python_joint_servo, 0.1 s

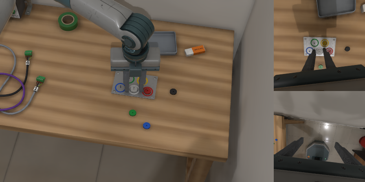R joints 113 4 -92 69 -69 98 -114, 634 53 295, 0 0 -100, 0 -100 0, 128. L joints 110 89 -119 111 87 -81 122, 435 573 18, 0 0 -100, 98 17 0, 30. Torso joints 619. Camera 516 -110 1152, -5 51 -86, 99 15 3
right.servo_j([1.969, 0.078, -1.607, 1.210, -1.197, 1.704, -1.990])
right.gripper.move(0.128)
left.servo_j([1.920, 1.548, -2.080, 1.936, 1.520, -1.415, 2.135])
left.gripper.move(0.030)
torso.move(0.619)

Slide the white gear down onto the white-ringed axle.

right.servo_j([1.969, 0.079, -1.607, 1.212, -1.197, 1.703, -1.990])
left.servo_j([1.957, 1.555, -2.028, 1.950, 1.550, -1.500, 2.139])
